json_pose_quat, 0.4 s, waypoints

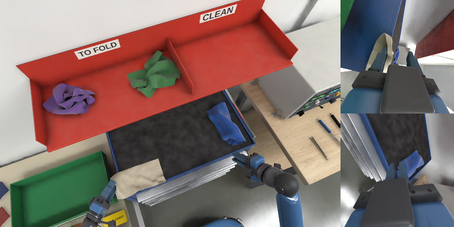R 496 -171 117, 72 24 -66, 70 -17 70, 13. L 597 368 40, 68 -72 -14, 9 -10 99, 56. Base. Camera 390 156 991, 42 -14 -90, -37 -93 -2
{"right": {"position": [0.496, -0.171, 0.117], "rotation": [0.173, 0.664, 0.622, 0.377], "gripper": 0.013}, "left": {"position": [0.597, 0.368, 0.040], "rotation": [0.611, 0.701, 0.276, 0.242], "gripper": 0.056}, "base": [0.000, 0.000, 0.000]}

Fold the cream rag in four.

{"right": {"position": [0.508, -0.124, 0.112], "rotation": [0.133, 0.671, 0.640, 0.350], "gripper": 0.051}, "left": {"position": [0.597, 0.371, 0.038], "rotation": [0.611, 0.703, 0.276, 0.240]}}
